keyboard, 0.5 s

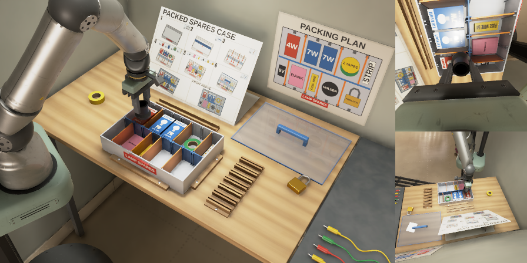R -170 895 1036, 0 100 0, -57 0 -82, 38. Base. Camera 1016, 1 70 72, 100 -1 0

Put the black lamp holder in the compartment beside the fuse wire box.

> d55 f3 s118 x10
